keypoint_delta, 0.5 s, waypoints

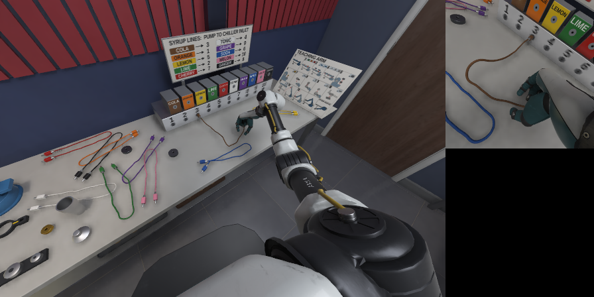R 111 553 589, -15 97 -21, -80 1 60, 16, tips 15 25 124, 16 69 125, 7 43 74, -10 40 66, -21 39 60. Base. Head -25 48. Camera 600, 1 76 64, 100 -1 0

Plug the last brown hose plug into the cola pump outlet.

R539404512500501502509503500t500499500i500501500m500500500r500500500l500500500 B500500500
